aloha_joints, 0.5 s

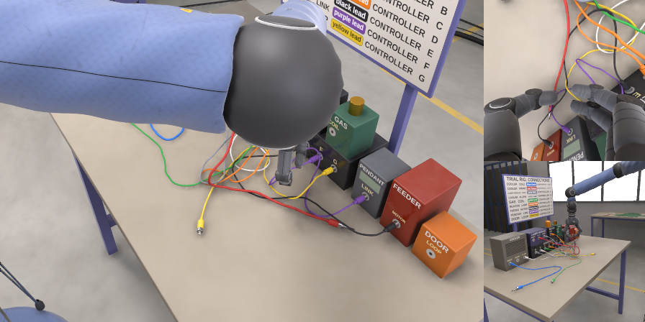R joints 85 60 -107 96 -70 -10 100, 721 -515 107, 3 -8 -100, 90 43 0, 21, tips 0 -23 158, 15 21 160, -15 21 160. Torso joints 858. Base. Camera 93 -925 874, 53 47 -70, 66 -75 0
[1.484, 1.050, -1.870, 1.678, -1.222, -0.169, 1.751, 0.14, 0.000, -0.023, 0.158, 0.015, 0.021, 0.160, -0.015, 0.021, 0.160, 0.858, 0.000, 0.000, 0.000]

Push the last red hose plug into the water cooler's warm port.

[1.365, 1.051, -1.864, 1.613, -1.121, -0.217, 1.839, 0.14, 0.000, -0.023, 0.159, 0.015, 0.021, 0.160, -0.015, 0.021, 0.160, 0.858, 0.000, 0.000, -0.001]
